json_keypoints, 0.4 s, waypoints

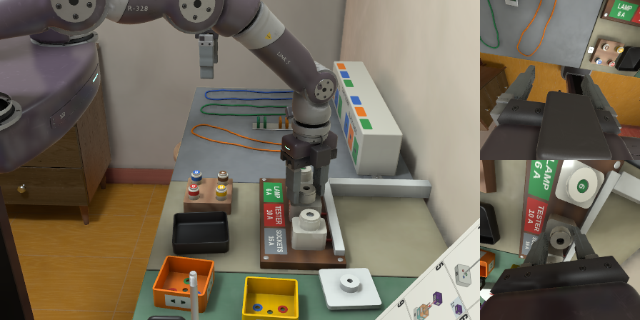R 550 34 76, 1 0 -100, 86 51 1, 50. L 340 293 237, 0 0 -100, 0 -100 0, 94. Base. Camera 453 -812 620, -3 87 -49, 100 4 1
{"right": {"points": [548.8, 34.5, 196.0, 520.0, 16.6, 75.7, 580.0, 51.8, 76.2]}, "left": {"points": [340.3, 293.1, 356.7, 340.1, 235.9, 236.7, 340.1, 349.9, 236.6]}, "base": [0.0, 0.0, 0.000]}

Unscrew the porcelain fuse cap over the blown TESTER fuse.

{"right": {"points": [548.5, 35.0, 195.9, 516.1, 26.8, 75.6, 583.7, 43.3, 76.3]}, "left": {"points": [340.2, 292.9, 356.7, 340.0, 235.8, 236.7, 340.0, 349.8, 236.7]}, "base": [-0.1, 0.0, 0.000]}
